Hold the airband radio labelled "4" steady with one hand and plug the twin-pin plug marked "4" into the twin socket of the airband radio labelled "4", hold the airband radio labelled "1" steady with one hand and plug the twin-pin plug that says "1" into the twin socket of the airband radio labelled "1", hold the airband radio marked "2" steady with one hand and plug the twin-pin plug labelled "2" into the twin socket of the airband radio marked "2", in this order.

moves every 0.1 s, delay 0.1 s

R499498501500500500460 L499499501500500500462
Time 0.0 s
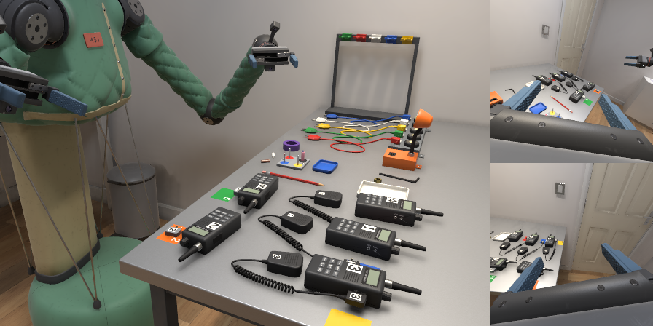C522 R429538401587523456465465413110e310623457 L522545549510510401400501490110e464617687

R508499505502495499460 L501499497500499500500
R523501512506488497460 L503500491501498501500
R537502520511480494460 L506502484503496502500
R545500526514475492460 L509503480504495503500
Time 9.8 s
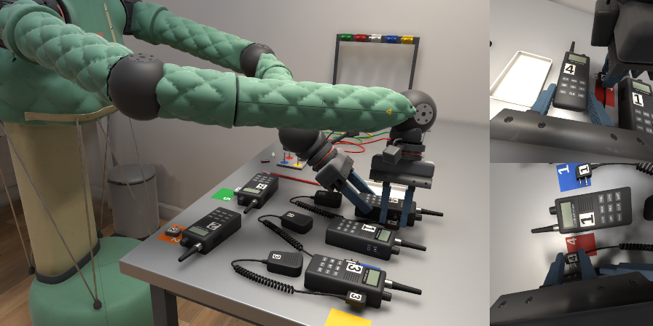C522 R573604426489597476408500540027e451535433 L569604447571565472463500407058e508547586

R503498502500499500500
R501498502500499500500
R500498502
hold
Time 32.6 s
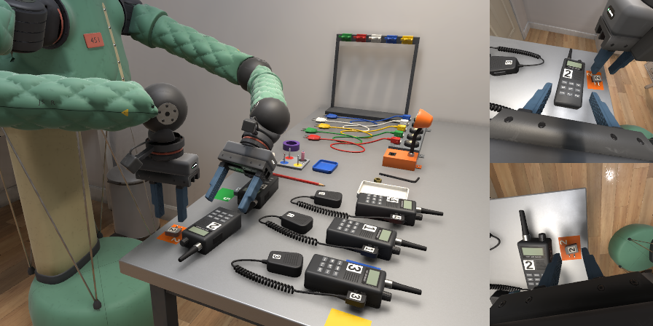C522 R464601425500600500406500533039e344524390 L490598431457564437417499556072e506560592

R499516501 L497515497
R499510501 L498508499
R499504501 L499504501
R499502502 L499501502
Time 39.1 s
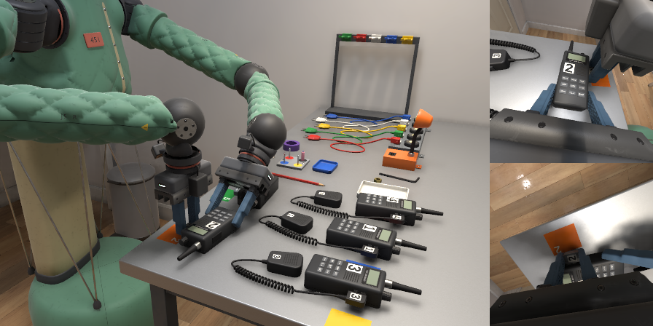C522 R472607424501600500556500583027e352528390 L488605430457564437418501557058e504564591

L492499504501506501500
hold
hold
R503498497499500499500 L494498502501504500500
R502498497 L497498501501502500500
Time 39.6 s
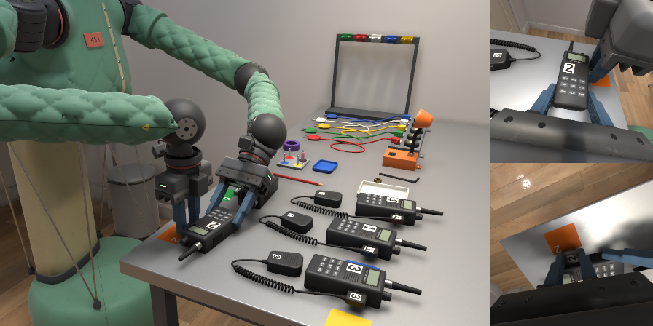C522 R472607424501600500556500583027e352528390 L489605430457564436418501557058e504564591

R501498499500501500500 L499498499500500501500
R500498500500501501500 L500498499500498501500
R499498501 L501498500500498500500
L501498500500498500500
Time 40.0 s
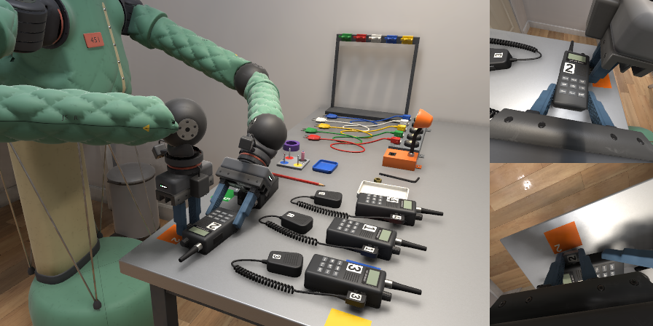C522 R472607423500600500556500583027e353528390 L489605429457564436417500556058e504564591

L500498501500499500500
L499498501500500500500
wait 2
R499498501500500500528 L499498501500500500514
hold
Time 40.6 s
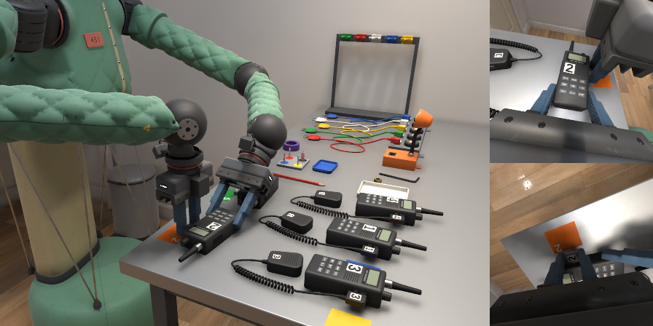C522 R472607423500600500556500583027e353528390 L489605429457564436417500556058e504564591

hold
hold
hold
hold
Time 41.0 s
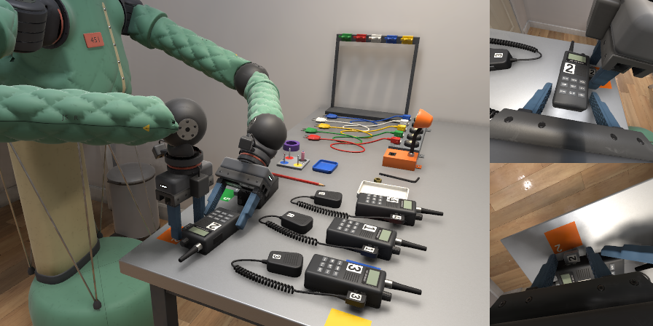C522 R472607423500600500556500583055e352528390 L489605429457564436417500556072e504564591

R500497501 L499497501
R500488501 L499488501
R499477501 L499477502
R497466502 L500466503
R493460503 L499461507
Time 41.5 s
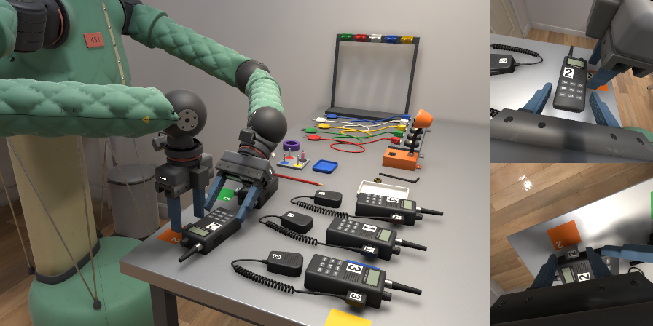C522 R472601423500600500556500583055e352527390 L489599429457564436417500556072e505562591

R483459506 L499460517
R472461509 L500462526
R468468509 L501467529
R472475508 L499473527500500500500
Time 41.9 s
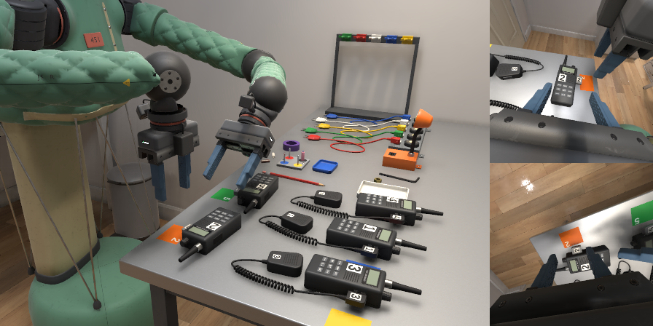C522 R464585425500600500556500583055e345522389 L489584436458564436417501556072e510554597

R480484506 L499482520
R488489504 L500489512
R494494502 L500495506
L500497503
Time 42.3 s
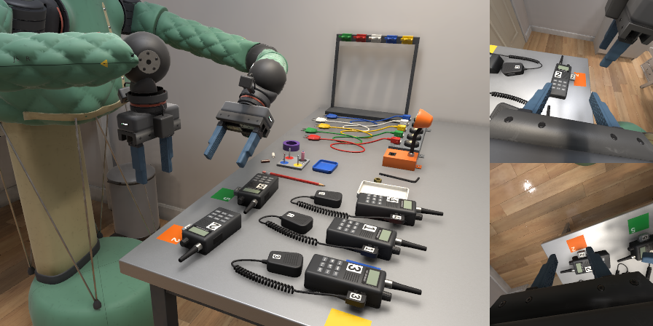C522 R457579427500600500556500583055e337519390 L489578443458564436417501556072e514550604

R499498502
hold
hold
hold
